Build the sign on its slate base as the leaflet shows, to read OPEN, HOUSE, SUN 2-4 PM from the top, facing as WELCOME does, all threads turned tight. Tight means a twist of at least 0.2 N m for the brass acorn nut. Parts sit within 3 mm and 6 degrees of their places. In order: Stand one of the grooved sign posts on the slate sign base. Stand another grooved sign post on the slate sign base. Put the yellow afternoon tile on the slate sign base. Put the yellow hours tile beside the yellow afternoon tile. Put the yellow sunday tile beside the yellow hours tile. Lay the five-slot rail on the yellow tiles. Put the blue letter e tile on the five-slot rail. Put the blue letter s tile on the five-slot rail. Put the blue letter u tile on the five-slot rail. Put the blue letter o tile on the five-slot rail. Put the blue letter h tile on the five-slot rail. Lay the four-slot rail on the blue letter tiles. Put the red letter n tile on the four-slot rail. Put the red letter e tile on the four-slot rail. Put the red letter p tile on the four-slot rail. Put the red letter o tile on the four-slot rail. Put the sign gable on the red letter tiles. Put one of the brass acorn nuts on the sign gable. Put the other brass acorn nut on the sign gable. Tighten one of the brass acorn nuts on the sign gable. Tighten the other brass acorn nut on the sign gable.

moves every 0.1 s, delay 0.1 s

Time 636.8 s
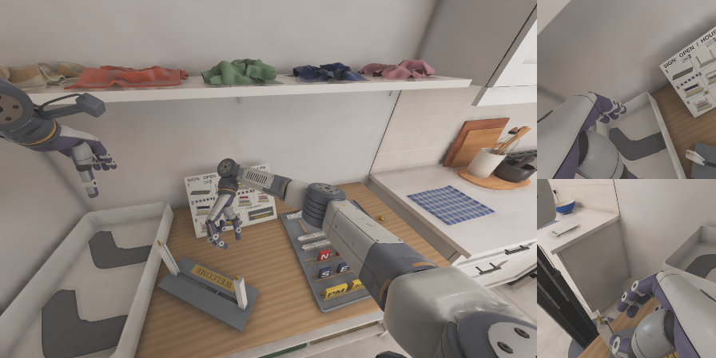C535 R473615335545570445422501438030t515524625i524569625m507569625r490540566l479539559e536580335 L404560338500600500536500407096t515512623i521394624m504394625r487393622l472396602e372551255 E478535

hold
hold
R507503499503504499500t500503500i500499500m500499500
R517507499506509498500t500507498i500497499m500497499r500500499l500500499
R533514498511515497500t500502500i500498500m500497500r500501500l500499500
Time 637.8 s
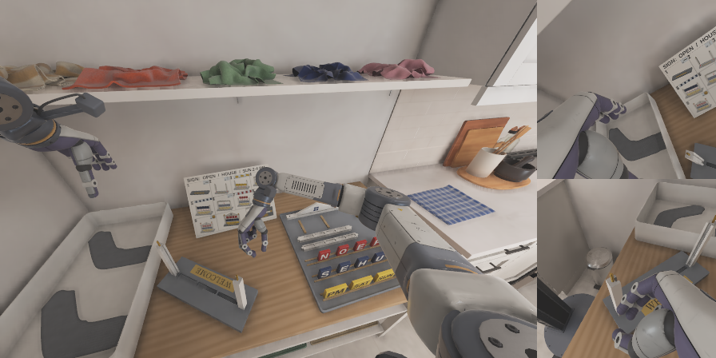C535 R495627333531582451405522477020t515531624i523565625m506566626r490541565l479539559e573582333 L404559338500600500536500407096t515512623i521394624m504394625r487393622l472396602e371551255 E478535

R554532494519527494500
R552531495520527494500
R550531495519527494500
R549531495519527494500
R546530495519527494500
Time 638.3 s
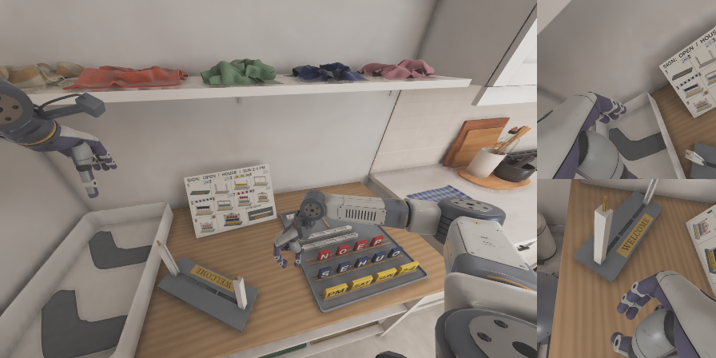C535 R523644331521593470411531535024t515528624i524567625m506567625r490540566l479539560e611575312 L404559338500600500536500407096t515512623i521394624m504394625r487393622l472396602e371551255 E478535

R544529496520527494500
R543529495520528494500
R542528495520528494500
R543526494519527493500
R543524494519527493500
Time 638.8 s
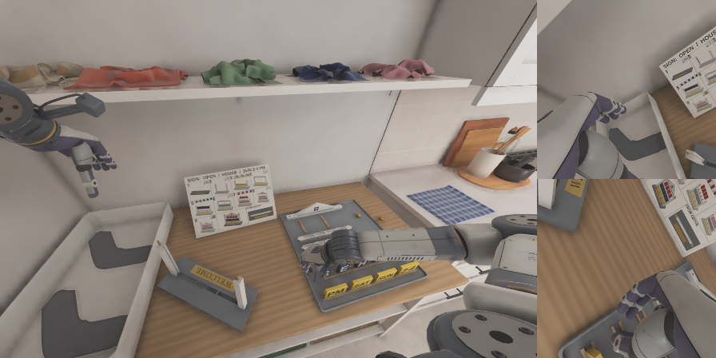C535 R542657329521597489437522575024t515528624i524567625m506567625r490540566l479539560e622571299 L404559338500600500536500407096t515512623i521394624m504394625r487393622l472396602e371551255 E478535

R541522493519526494500
R535519494518524495500
R526515495514518496500
R517510497510513497500
R509505499
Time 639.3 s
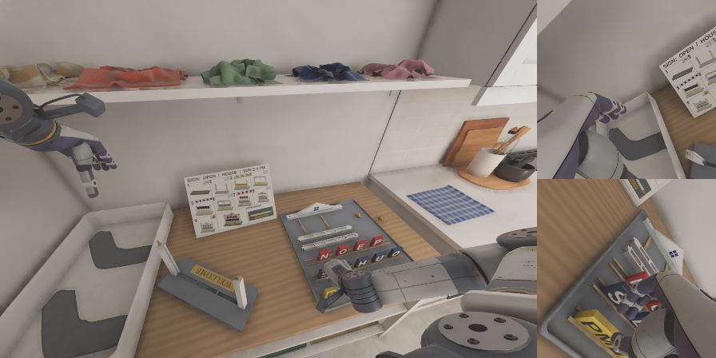C535 R560666326529595507473501596024t515528624i524567625m506567625r490540566l479539560e624575294 L404559338500600500536500407096t515512623i521394624m504394625r487393622l472396602e371551255 E478535

hold
hold
hold
R499509501501500499500
R499517501t500505500i500496500m500495500
R500522500
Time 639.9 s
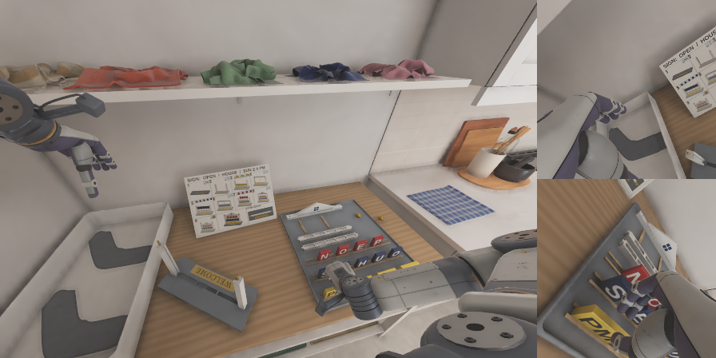C535 R561669327530595508475500597024t515528624i524566625m506567625r490540566l479539560e623576295 L404559338500600500536500407096t515512623i521394624m504394625r487393622l472396602e371551255 E478535

R500519500i500496500m500495500e493510506
R500512499t500504500i500496500m500495500
Ri500496500m500495500
Rt500503500i500495500m500495500
Rt500499500i500495500m500499500
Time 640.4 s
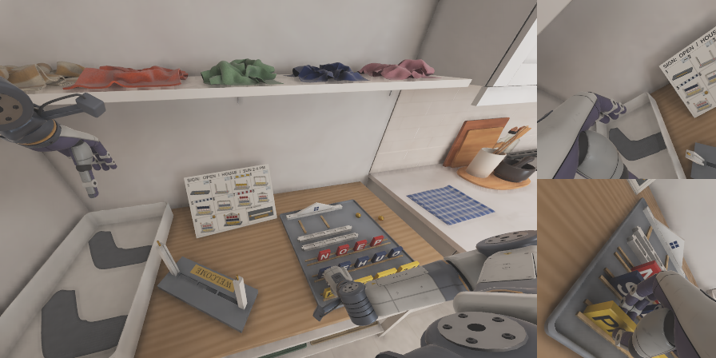C535 R561675326531595508475499597011t515534624i524560625m507559626r490540566l479539560e621581297 L404560338500600500536500407096t515512623i521394624m504394625r487393622l472396602e371551255 E478535

Ri500495500
Rt500503499i500499499m500498499
Rt501509498i499499499m500496498r500500498l500501499
Rt501513496i499497498m499494497r500500497l501500497
Rt501513496i499495498l501500497
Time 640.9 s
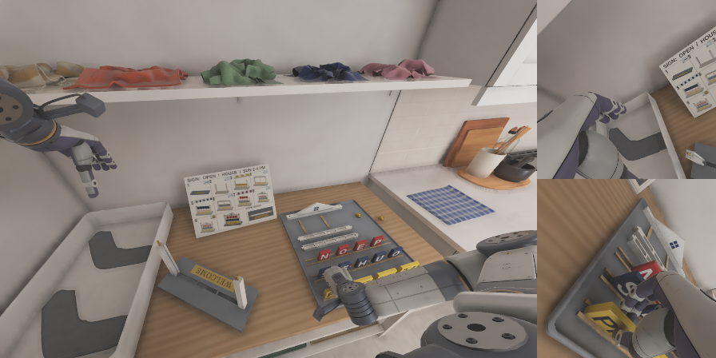C535 R561675326531595508475500597009t515534624i524558625m507557625r490540565l479539559e621581296 L404560338500600500536500407096t515512623i521394624m504394625r487393622l472396602e371551255 E478535

R500495500m499494498r500500497l501500497
R500486500500499500500t501511497r500500497l501500497
R496473501500493500500r500500497
R489461503500484500500r500500497l500500498
R477458506500475500500
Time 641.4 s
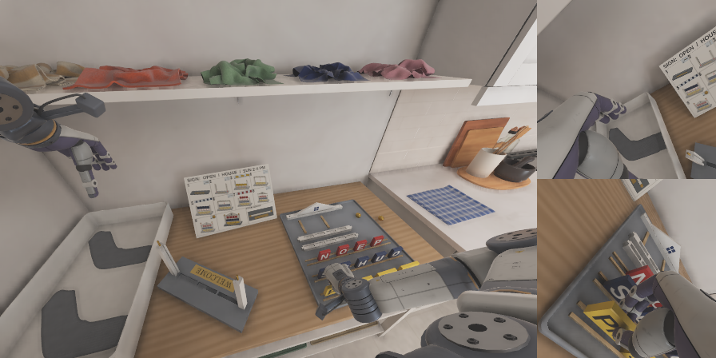C535 R559666327530595511466500594008t515535624i524557625m506557625r491540560l479539554e624574294 L404560338500600500536500407096t515512623i521394624m504394625r487393622l472396602e371551255 E478535

R464465509500470500500r500501497l500500498
R451477511500469500500
R441488514500469500500
R436494515500469500500m500494497r499501499l500501499
R435499515500470500500
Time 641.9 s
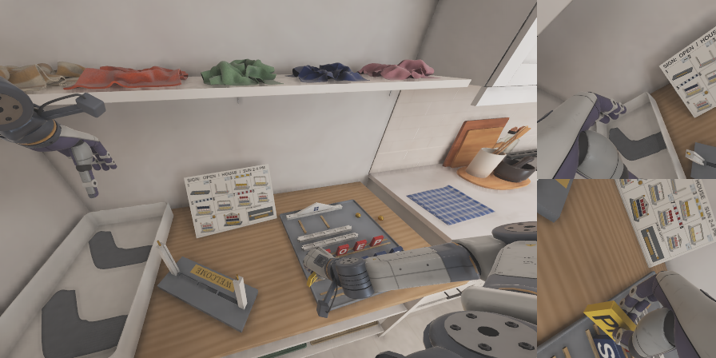C535 R535655333521595524424500565008t515535624i524557625m506557625r491541557l479539552e620576300 L404559338500600500536500407096t515512623i521394624m504394625r487393622l472396602e371551255 E478535

R436500513500470501500e469519533
R435500511500469501500t500511497r500501499l500501499e464514536
R435500509500468500500
R435500507500467500500
R435501506500466500500r500502499l500501500
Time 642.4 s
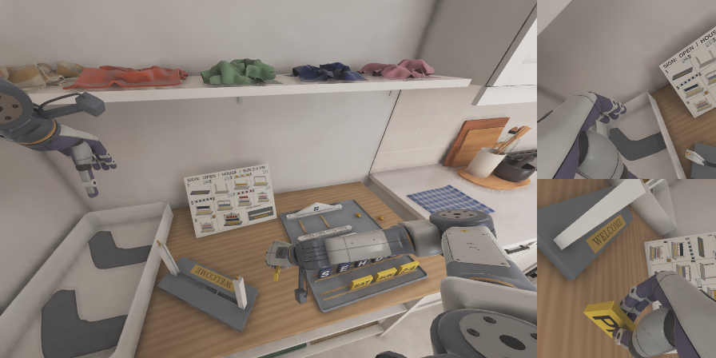C535 R506655339508595531403500524008t515534624i524557625m506557625r490542556l478541551e607582313 L404559338500600500536500407096t515512623i521394624m504394625r487393622l472396602e371551255 E478535

R435500504500466501500
R436501502500466501500e440483538
R441502500500468500500e437475535
R444503500500470500500e434474529
R447504500500472500500e436484520
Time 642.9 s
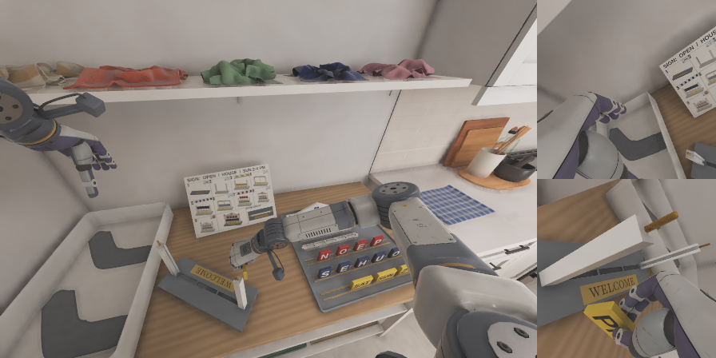C535 R475656340490595530405500469008t515534624i524557625m506557625r490543556l478542551e580577332 L404559338500600500536500407096t515512623i521394624m504394625r487393622l472396602e371551255 E478535

R447504500500473500500e446510508
R445507498500472500500e448534498
R441510496499470500500e440542491
R439512497499470501500e430534487
R439513498500472501500
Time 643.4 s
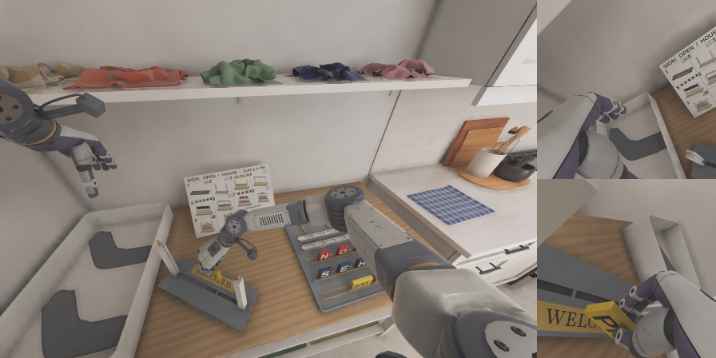C535 R447660340478595522430500429008t515534624i524557625m506557625r490543556l478542551e551583335 L404559338500600500536500407096t515512623i521394624m504394625r487393622l472396602e371551255 E478535

R445514499501475501500
R453513500501479500500
R464513500501484500500
R478512500501491500500
R490510501501496500500
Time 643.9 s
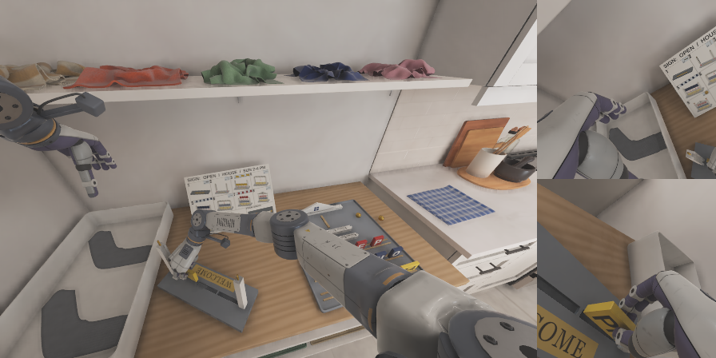C535 R424666339471595512460499408008t515534624i524557625m506557625r490543556l478542551e515592323 L404559338500600500536500407096t515512623i521394624m504394625r487393622l472396602e372551255 E478535

R498506502
hold
hold
R500501501500500500500
hold
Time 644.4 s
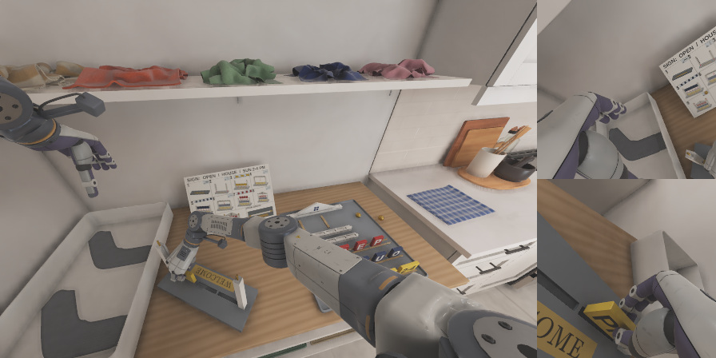C535 R422668339471595512462500408008t515534624i524557625m506557625r490543556l478542551e507593319 L404559338500600500536500407096t515512623i521394624m504394625r487393622l472396602e371551255 E478535

R500500500
hold
hold
hold
R501502500501499501500
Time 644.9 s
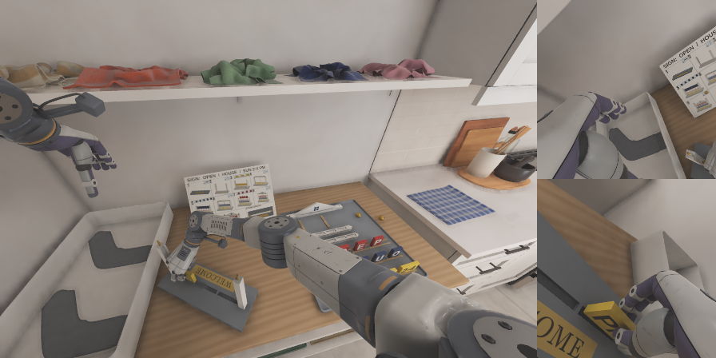C535 R422668339471595512462500408008t515534624i524557625m506557625r490543556l478542551e507593319 L404559338500600500536500407096t515512623i521394624m504394625r487393622l472396602e371551255 E478535

R501504500502497501500
R501505500
R501504500
R500506499
R500507499
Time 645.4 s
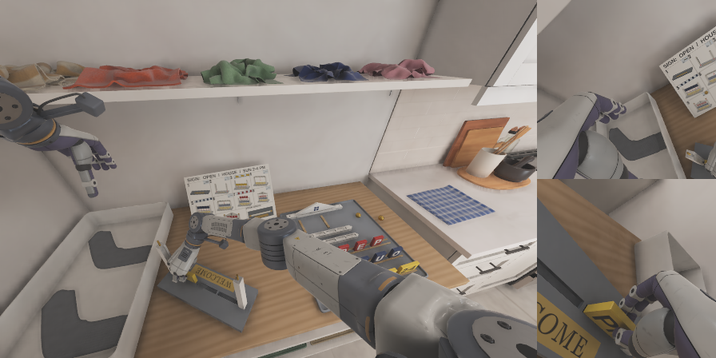C535 R423670339470594513464501407008t515534624i524557625m506557625r490543556l478542551e507594318 L404559338500600500536500407096t515512623i521394624m504394625r487393622l472396602e371551255 E478535

R500506500
hold
hold
hold
hold
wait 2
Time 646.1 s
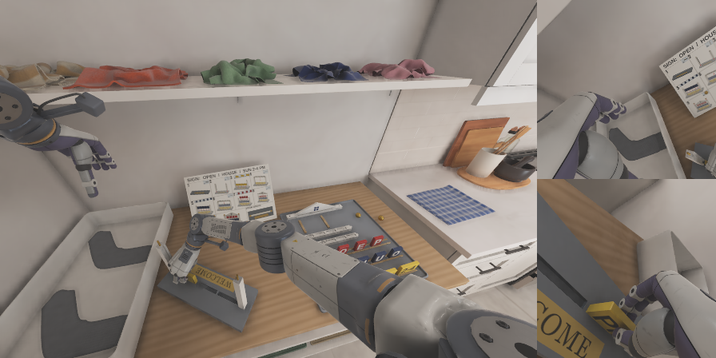C535 R423672339470594513464501407008t515534624i524557625m506557625r490543556l478542551e506595317 L404559338500600500536500407096t515512623i521394624m504394625r487393622l472396602e371551255 E478535

R500501501
hold
hold
hold
Rt500506499i500498500m500497499
R500500500t501500500i500499500m500499500
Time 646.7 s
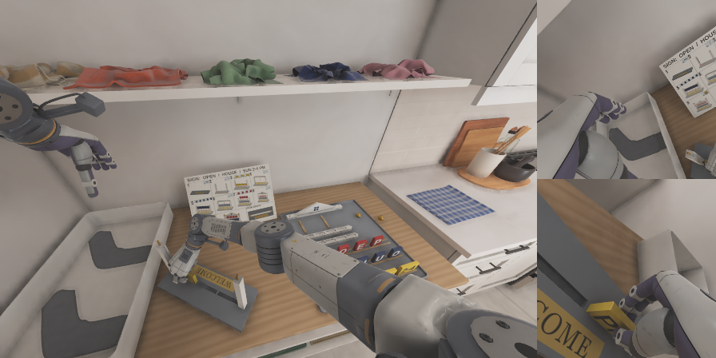C535 R423672339470594513464501407008t515534625i524557625m506557625r490543556l478542551e505595316 L404559338500600500536500407096t515512623i521394624m504394625r487393622l472396602e371551255 E478535

Rt500498500i500502500m500502500
Rt500496500i500504500m500504500
Rt500493500i500508500m500510500r500499502l500499501
Rt500495500i500507500m500508500r500496504l500500503
Rr500499505l500499504
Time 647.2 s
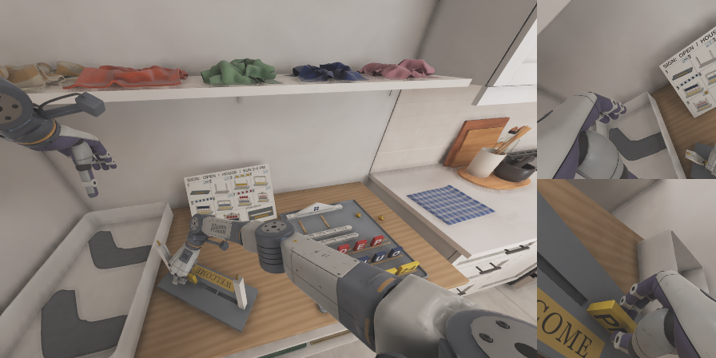C535 R423672339470594513464501407023t515527625i524564625m506565625r490542558l478541552e505595316 L404559338500600500536500407096t515512623i521394624m504394625r487393622l472396602e371551255 E478535

Rr500499503
Rr500501504l501498505
R499499499l501498503
Rr500501503l501499503
R500499500r500500502
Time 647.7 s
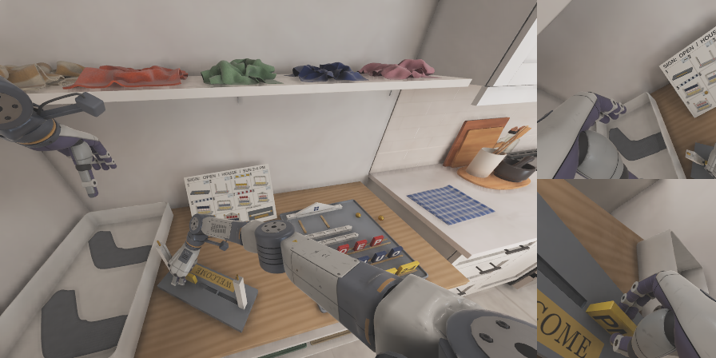C535 R423671339470594513464501407025t515527625i524566625m506567625r490541563l479539558e505595316 L404559338500600500536500407096t515512623i521394624m504394625r487393622l472396602e371551255 E478535

Rl500500501
Rl500500501
Rr500499501
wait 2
Re501507496
hold
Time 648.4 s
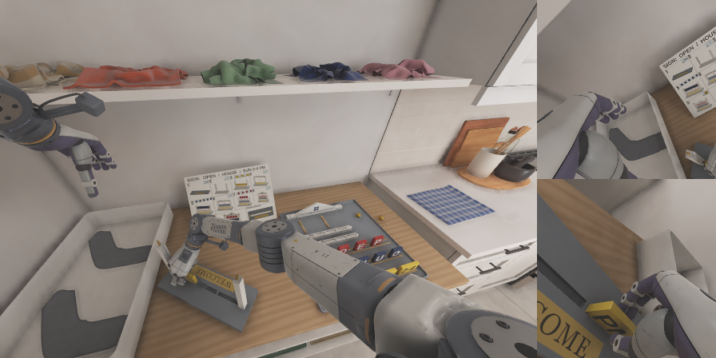C535 R423671339470594513464501407025t515527625i524566625m506567625r490540566l479539560e506594317 L404559338500600500536500407096t515512623i521394624m504394625r487393622l472396602e371551255 E478535

Re500511493
Re499509493
Re499510492
Re498508493
Re498508492
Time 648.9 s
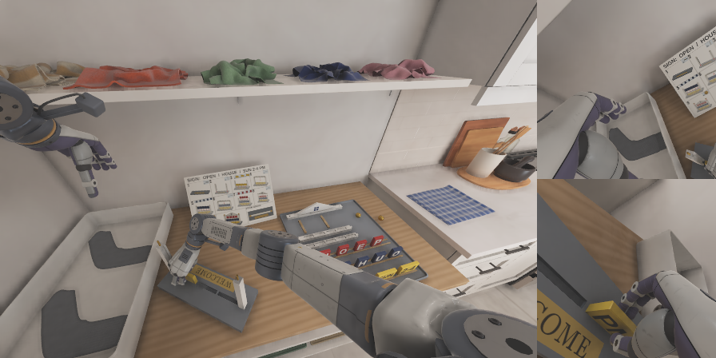C535 R423671339470594513464501407025t515527625i524566625m506567625r490540566l479539560e506600313 L404559338500600500536500407096t515512623i521394624m504394625r487393622l472396602e371551255 E478535

hold
Re498504495
hold
hold
hold
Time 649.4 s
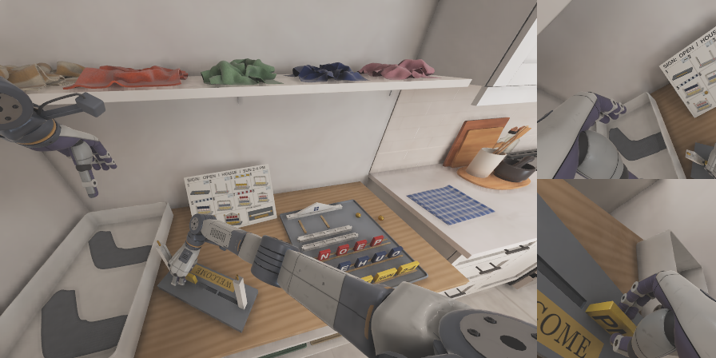C535 R423671339470594513464501407025t515527625i524566625m506567625r490540566l479539560e505602311 L404559338500600500536500407096t515512623i521394624m504394625r487393622l472396602e371551255 E478535

R500491500
R501483500e514502510
R506479501500502500500e525504515
R513481501500505500500e535507518
R527483502500509500500e552515518
